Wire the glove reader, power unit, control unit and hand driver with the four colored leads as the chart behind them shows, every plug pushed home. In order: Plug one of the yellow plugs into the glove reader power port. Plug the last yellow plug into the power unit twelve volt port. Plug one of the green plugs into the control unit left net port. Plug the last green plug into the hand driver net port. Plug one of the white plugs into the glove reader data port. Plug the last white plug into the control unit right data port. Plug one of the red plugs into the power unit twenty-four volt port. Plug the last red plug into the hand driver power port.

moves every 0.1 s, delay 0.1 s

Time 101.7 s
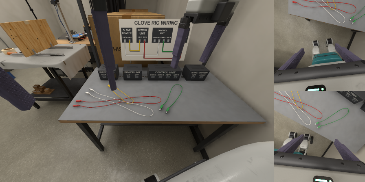C542 R549541332500600500594500535128e601485279 L471532281500600500594500535128e412478236 E480542

hold
L501500500
L503501499500499498500
L508502498499497495500
L513503498498495492500
L519503497497493490500
L525502496496491487500
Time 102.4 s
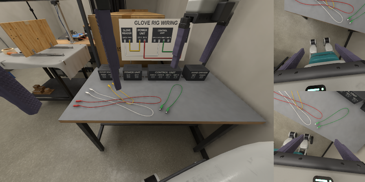C542 R549541332500600500594500535128e601485279 L474533280507600499592494539128e410479237 E480542

L529500495495489484500
L533498493493487481500
L537493492490484479500
L540488492487482477500
L541481494483480475500
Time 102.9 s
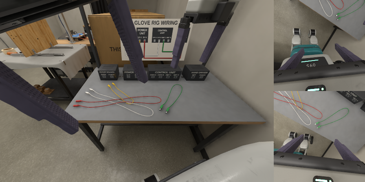C542 R549541332500600500594500535128e601485279 L491532277539592493575474561128e405483239 E480542

L539474496479477473500
L537466499475475472500
L533459503471474471500
L526454510466473471500e480523503
L517451518462473470500e479525503
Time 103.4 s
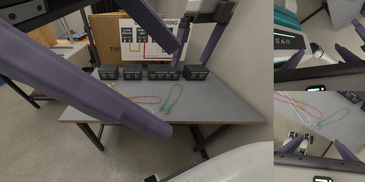C542 R549541332500600500594500535128e601485279 L512516276582556488526482595128e397491240 E480542

L507450526458473470500e480525501
L496453535453474469500
L485459543450475468500
L474469551448476468500
L464483556446478468500
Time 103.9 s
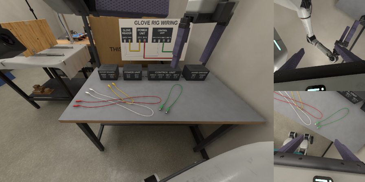C542 R549541332500600500594500535128e601485279 L514491292599501514488561579128e386504240 E480542

L455499558445479468500
L449515557445478467500
L444530553447477467500e485528492
L438544548449477469500e487522488
L432552541452475471500e488519485
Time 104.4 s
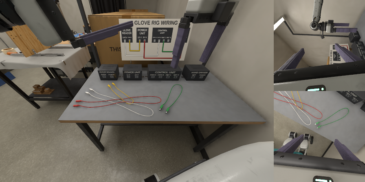C542 R549541332500600500594500535128e601485279 L489493322575486564529595487128e378518236 E480542

L428560532455473474500e489517484
L425564520459472478500e491512482
L426566507462472482500e491511481
L429566494464473486500e493509482
L433564482466475489500e494507481
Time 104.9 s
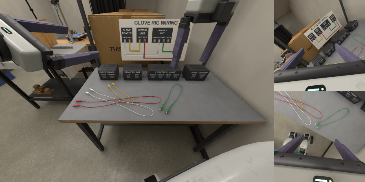C542 R549541332500600500594500535128e601485279 L449526337535526590582539457128e372527226 E480542

L438560472468478492500e495508482
L443556465470481495500e495508481
L448550461472485498500e496507482
L453543458475488500500e497507483
L458536457477491502500e497506483
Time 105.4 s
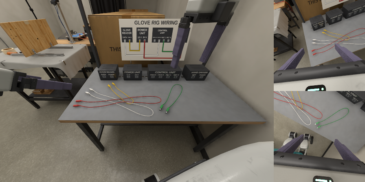C542 R549541332500600500594500535128e601485279 L416559320509571569598506481128e368532215 E480542

L463531458479494502500e498504484
L468525460481496501500e499506488
L474519463484497501500
L480515468487498501500
L485511474489499500500
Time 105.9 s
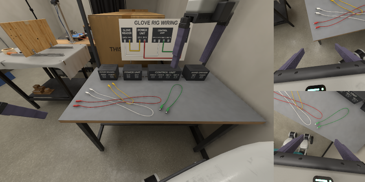C542 R549541332500600500594500535128e601485279 L397575297502592539600501491128e367536205 E480542

L489508480491500500500
L493505487494500500500
L496503493497500500500
hold
hold
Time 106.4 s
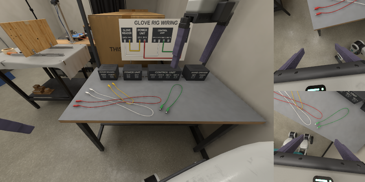C542 R549541332500600500594500535128e601485279 L392579287503596526600500492128e367536202 E480542

hold
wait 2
R499500500500501501500
R496501499500503504500
R493502497499506507500e506502496
R489502496498509510500e507502494
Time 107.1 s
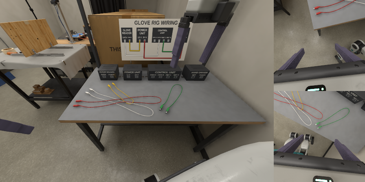C542 R548541332497600500594502533128e602486279 L392579287502597526600500492128e367536202 E480542

R485501496497511513500e510504493
R481499495496514517500e513506492
R477496495494517520500e515508490
R474492496492520523500e517511489
R471487498490523527500e519513488
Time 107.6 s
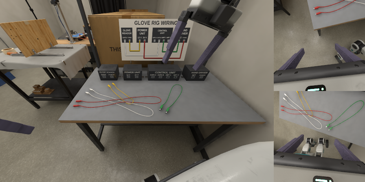C542 R539541330470595497595530508128e608488275 L392579287502597526600500492128e367536202 E480542

R469481499486526530500e520515487
R470473502482528532500e520518488
R472465507478529534500e520521489
R477459513473529537500e520524490
R485454519468529539500e520527492
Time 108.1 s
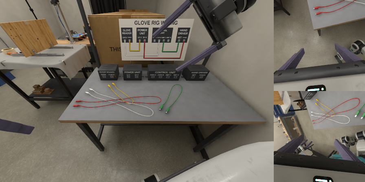C542 R523528331422562502553569451128e618497268 L392579287503597526600500492128e367536202 E480542

R494453525462528541500e519530493
R503456531456526542500e517532496
R511464538451523543500e515534500
R517477542447520544500
R520495544442517543500
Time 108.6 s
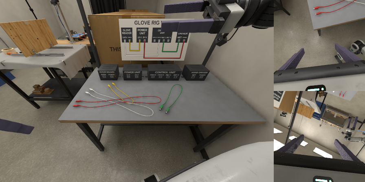C542 R521505346404500528473515405128e628513265 L392579287503596526600500492128e367536202 E480542

R517515543438513542500
R509536538435509540500
R497555528433506537500
R484569514432504533500
R476576500434503527500
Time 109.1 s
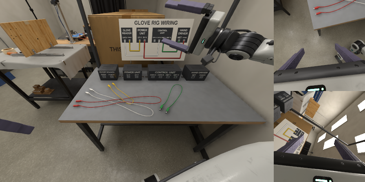C542 R527518367423489563490405471128e631530270 L392579287502597526600500492128e367536202 E480542

R478573493439505520500
R486565491445508512500
R497555492452512507500
R507546494459515503500e492508516
R513538495464517501500
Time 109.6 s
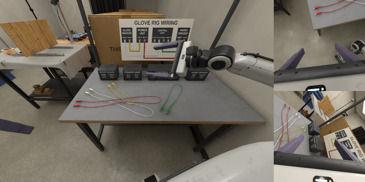C542 R518555364429535561529435570128e627544281 L392579287502597526600500492128e367536202 E480542

R515533493467518499500
R517531490469518498500e492500515
R518526487472519496500
R520520485475519495500e494489512
R520517484478518494500e494484509 Le501498499
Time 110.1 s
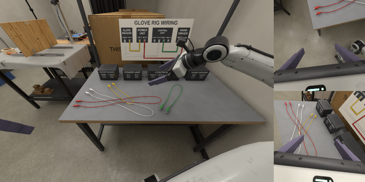C542 R526572359449571549556484581128e622545289 L392579287502597526600500492128e367536202 E480542

R521512485481517494500e494489510
R519510484483516493500e493494510 Le501501500
R519506485486515493500e493494508
R518503486489514493500e493495508
R516502487490512493500e494495507
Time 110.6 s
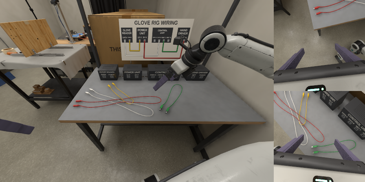C542 R537579350472590533579502561128e619539293 L392579287502597526600500492128e367536202 E480542

R513500490492510494500e495494506
R512499492494509495500
R509500493496507496500
R506500495497504497500
R504499498498502498500
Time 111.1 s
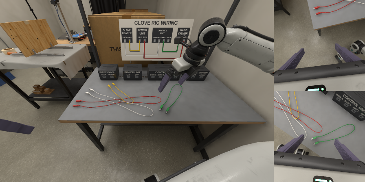C542 R544579345487596525590501544128e617537296 L392579287502597526600500492128e367536202 E480542

hold
R500500500
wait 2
B501500501
B505500508
B513500521
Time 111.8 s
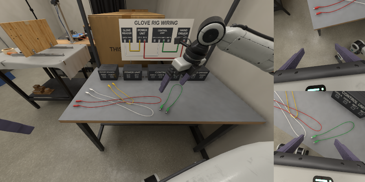C542 R545579344489597523590500543128e617536296 L392579287502597526600500492128e367536202 E480542

B523501535
R498501501 L499501500 B532501548
B539502559
R499500501 L499500500 B543503566
R499500501 B545503569
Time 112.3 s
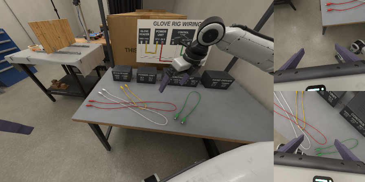C542 R545579344489597523590500543128e616537296 L392579287502596526600500492128e367536201 E480542

B545503570
L500500499 B543503568
B539502561
B534502552
L501500500 B526501540
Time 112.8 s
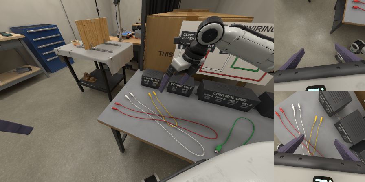C542 R545579344489597523590500543128e616536296 L392579287503596526600500492128e367536201 E480542

B517500527
R502499499 L501499500 B507500512
B502500497
L501499500 B501500484
B503500472
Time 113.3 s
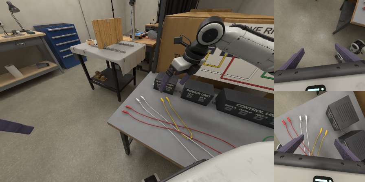C542 R545579344489597523590500543128e616536297 L392579287503596526600500492128e367536202 E480542

R501501500 B505500461
L501500501 B507500450
R501500500 B508500441
R501500500 L500500501 B509499435
L500500501 B509499430
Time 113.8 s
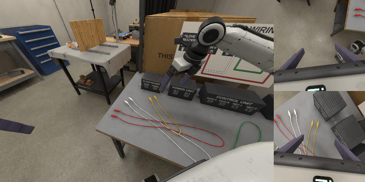C542 R546579344489597523590500543128e617537296 L392579288503597526600500492128e367536202 E480542

B510499426
B510500425
R500500500 B509500426
B508499430
B508499435
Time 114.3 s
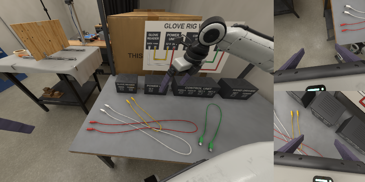C542 R546579344489597523590500543128e617537296 L392579288503597526600500492128e367536202 E480542

B508500443
B506500452
R499500500 L499500499 B505500463
B503500474
R499500500 B502500486
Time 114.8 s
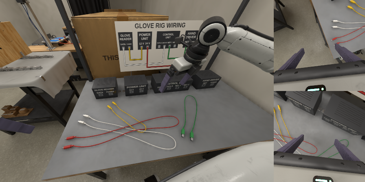C542 R546579344489597523590500543128e617537296 L392579288502597526600500492128e367536202 E480542

R498500500 L499500499
hold
R500500500
hold
hold
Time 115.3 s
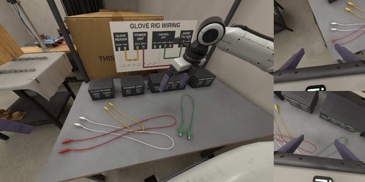C542 R545579344489597523590500543128e617537296 L392579287502597526600500492128e367536202 E480542

E494507
E480524
E467540
E466542
hold
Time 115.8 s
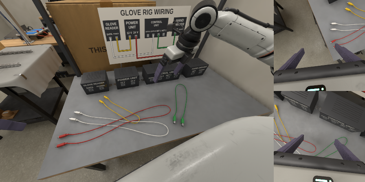C548 R535577349487597522586500551128e610534307 L387577279500597526600500501128e370534191 E475548

hold
hold
hold
hold
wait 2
R486503499500498500460
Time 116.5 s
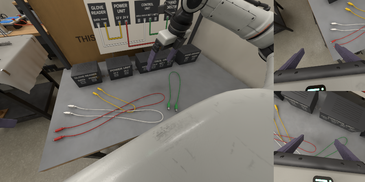C552 R528576352486597521583500555128e606533314 L384576273499597526600500506128e373533185 E471552

R470506497500496500460
R454510496500494500460
R445512494500492500500
R441512494500492500460
R440512494500492501460e451500521
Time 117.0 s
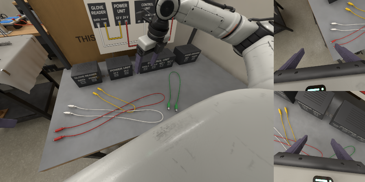C552 R507580349484597519577500564087e592534324 L384576273498597526600500506128e373533185 E471552

R440512494500491501460e450501517
R440512494501491501467e451502513
R440513494501492501500
R441512494501492501500
R441513494500492501500
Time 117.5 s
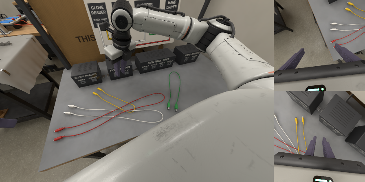C552 R473587346481597517566500575026e563534333 L384576273498597526600500506128e373533185 E471552

R442516495500492501500
R444523495501492501500
R450529496501493501500e457510491
R461528496500494501500
R473523498501496501500
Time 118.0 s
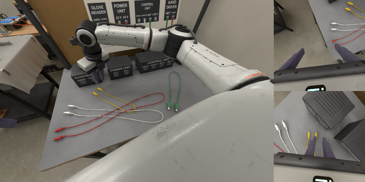C552 R444599343480597513555500584026e534539330 L384576273498597526600500506128e373533185 E471552

R486513500
hold
R501500502500500501500
R501500501
R501502500
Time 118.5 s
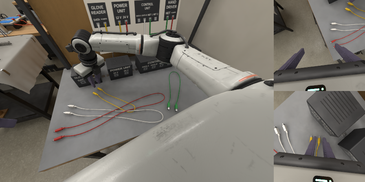C552 R438604343478597513552500585026e528542328 L384575273499597526600500506128e373533185 E471552

R505511498500497500500
R508520497500495500500
R507521498500496501500
R504517499
R501513499500499500500
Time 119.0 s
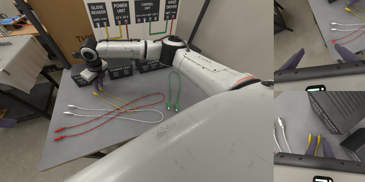C552 R441612342477596512548500588026e531546329 L384575273499597526600500506128e373533185 E471552

R500511500
R500507500
hold
hold
R500503500500500500474
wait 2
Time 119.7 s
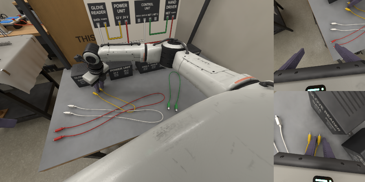C552 R441615342477596513547500588026e532548329 L384575273499597526600500506128e373533185 E471552

hold
hold
hold
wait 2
R502496496
R503487491500501500500
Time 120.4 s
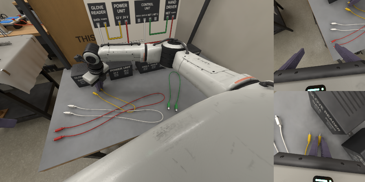C552 R441615342477596513547500588011e532548329 L384575273499597526600500506128e373533185 E471552

R504470485500504500500e503482503
R504459482499509499500
R499467488499520499500
R493484496499530499500
R489498504500534500500
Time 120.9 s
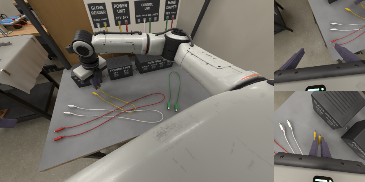C552 R442601335479597516561500579011e531540330 L384576273499597526600500506128e372533185 E471552

R488506509501533500500
R488513515500528500500
R488515521500521501500
R491513519501511501500
R494509514
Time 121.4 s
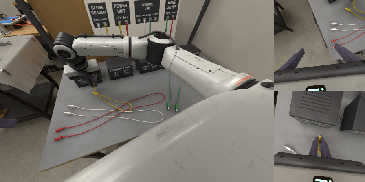C552 R436604341491597524594500535011e517542323 L384576273499597526600500506128e373533185 E471552

R497504507e498498499
R499501502500500500500
hold
hold
hold
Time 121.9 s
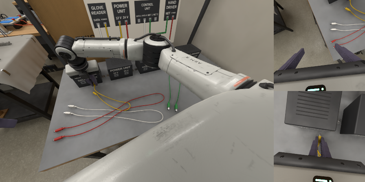C552 R435607345492597525595500532011e515542322 L384576273499597526600500506128e373533185 E471552

hold
R500500501
R499500503
R498500504
R498500505500500501500
R498500505
R499500506
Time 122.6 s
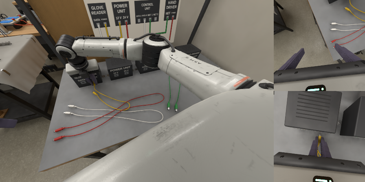C552 R434607347491597525595500532011e515542322 L384576273499597526600500506128e373533185 E471552

R498500505
R498500505
R498500506
R498500508
R497500509
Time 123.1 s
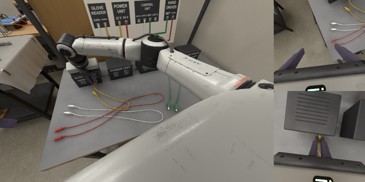C552 R433607349492597524595500532011e513542321 L384576273499596526600500506128e372533185 E471552

R497500510
R496500512
R496500514
R496500512
R495500515
